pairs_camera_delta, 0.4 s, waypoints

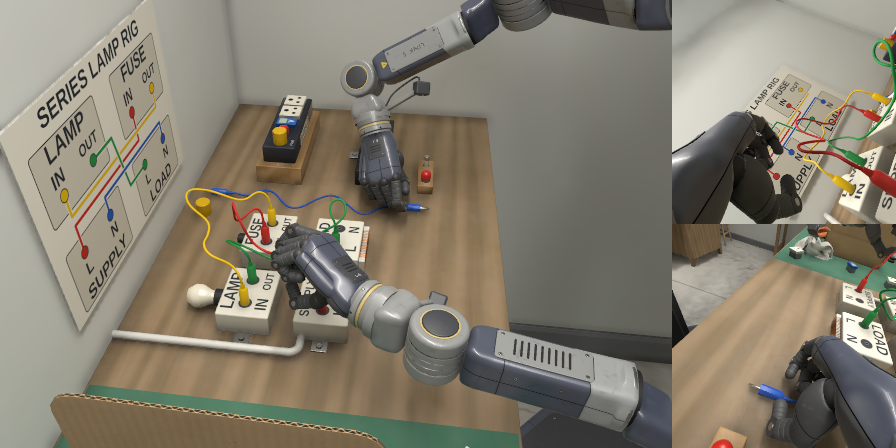R 129 -39 1122, 41 74 53, -16 63 -76, 15, tips 17 26 106, 17 68 108, 6 44 74, -10 41 66, -22 40 59. L -74 65 803, -79 21 57, 25 97 -1, 15, tips 17 -26 106, 18 -68 108, 6 -43 74, -10 -40 66, -21 -39 59. Base. Camera 698, -1 -77 -63

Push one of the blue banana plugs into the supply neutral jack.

R: position x=+10 y=+17 z=+11 rotation rx=+0.0 ry=+0.4 rz=+0.4 grip=+1 thumb thumb_x=+0 thumb_y=-1 thumb_z=+1 index index_x=+0 index_y=+1 index_z=+0 middle middle_x=+0 middle_y=+0 middle_z=+0 little little_x=+0 little_y=+0 little_z=-1 | L: position x=+0 y=+1 z=+1 rotation rx=-0.7 ry=+0.2 rz=+0.3 grip=+1 thumb thumb_x=+0 thumb_y=+0 thumb_z=+0 middle middle_x=+0 middle_y=+0 middle_z=+0 ring ring_x=+0 ring_y=-1 ring_z=-1 little little_x=+0 little_y=+0 little_z=+0 | base forward=+0 left=+0 turn_left=+0.0
